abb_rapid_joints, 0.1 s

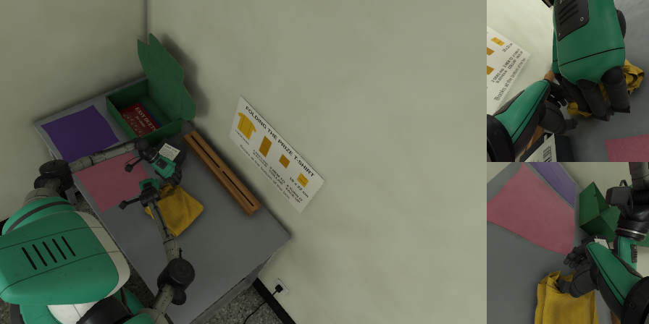R joints 64 -17 -90 56 46 -46 8, 429 288 48, 18 -7 -98, 34 94 0, 34, tips 15 22 124, 21 71 125, 4 71 125, -12 72 122, -28 74 109. L joints 35 50 -34 71 104 -62 -87, 536 297 53, 23 -14 -96, -25 95 -20, 34, tips 15 -22 124, 21 -72 125, 4 -72 125, -12 -72 122, -27 -74 109. Torso joints 313. Base. Camera 7 -356 1534, 48 30 -82, 74 -64 19
T_ROB_R: MoveAbsJ [64.4,-16.9,-90.1,56.0,45.9,-46.2,8.4], vmax, fine, tool0;
T_ROB_R: g_MoveTo 33.9;
T_ROB_R: Set_thumb [14.5,22.4,124.1];
T_ROB_R: Set_index [21.1,71.1,125.1];
T_ROB_R: Set_middle [4.1,71.4,125.1];
T_ROB_R: Set_ring [-12.3,71.8,121.5];
T_ROB_R: Set_little [-27.7,73.9,109.5];
T_ROB_L: MoveAbsJ [35.0,49.7,-34.0,71.1,104.0,-61.9,-87.2], vmax, fine, tool0;
T_ROB_L: g_MoveTo 34.2;
T_ROB_L: Set_thumb [14.6,-22.4,124.4];
T_ROB_L: Set_index [21.1,-71.6,125.2];
T_ROB_L: Set_middle [4.0,-71.7,125.1];
T_ROB_L: Set_ring [-12.5,-72.0,121.8];
T_ROB_L: Set_little [-27.4,-74.0,109.3];
Set_torso [312.8];
Set_base [0.0,0.0,0.0];

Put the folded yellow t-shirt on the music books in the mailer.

T_ROB_R: MoveAbsJ [65.2,-16.1,-89.6,58.0,46.1,-47.4,8.9], vmax, fine, tool0;
T_ROB_R: g_MoveTo 39.8;
T_ROB_R: Set_thumb [14.6,19.5,124.1];
T_ROB_R: Set_index [21.1,74.2,125.1];
T_ROB_R: Set_middle [4.1,74.7,125.1];
T_ROB_R: Set_ring [-12.3,75.2,121.5];
T_ROB_R: Set_little [-27.7,77.2,109.5];
T_ROB_L: MoveAbsJ [36.4,51.2,-35.9,72.9,103.8,-61.4,-84.5], vmax, fine, tool0;
T_ROB_L: g_MoveTo 39.4;
T_ROB_L: Set_thumb [14.7,-19.9,124.4];
T_ROB_L: Set_index [21.1,-74.7,125.2];
T_ROB_L: Set_middle [4.0,-74.8,125.1];
T_ROB_L: Set_ring [-12.5,-75.1,121.8];
T_ROB_L: Set_little [-27.4,-77.1,109.3];
Set_base [0.0,-0.2,0.0];
